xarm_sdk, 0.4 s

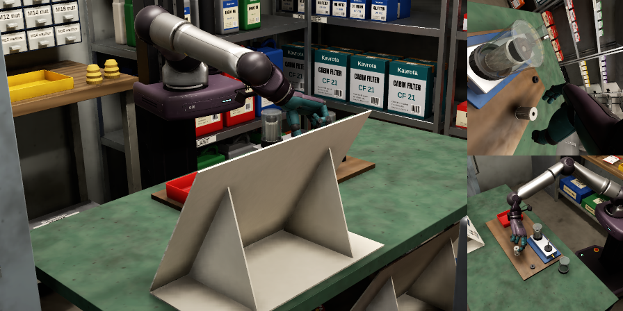R 696 7 94, 46 13 -88, -27 96 0, 67, tips 15 6 124, 24 87 125, 6 88 125, -10 40 66, -21 40 59. Base. Camera 1926 -962 629, -81 49 -34, 53 85 -3
arm.set_servo_cartesian([695.6, 6.6, 94.3, 179.8, 28.4, -164.6])
arm.set_gripper_position(590)
arm.move_thumb(14.9, 5.9, 124.4)
arm.move_index(24.1, 87.4, 125.0)
arm.move_middle(6.1, 87.7, 125.2)
arm.move_ring(-10.1, 40.5, 66.0)
arm.move_little(-21.3, 39.5, 59.2)
base.move(0.0, 0.0, 0.0)

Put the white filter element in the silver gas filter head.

arm.set_servo_cartesian([695.9, 4.2, 64.3, 179.8, 28.4, -164.6])
arm.set_gripper_position(492)
arm.move_thumb(14.9, 10.9, 124.4)
arm.move_index(24.1, 80.3, 125.0)
arm.move_middle(6.1, 81.8, 125.2)
arm.move_ring(-10.2, 40.5, 66.2)
arm.move_little(-21.0, 39.6, 59.3)
base.move(0.0, 0.1, 0.0)
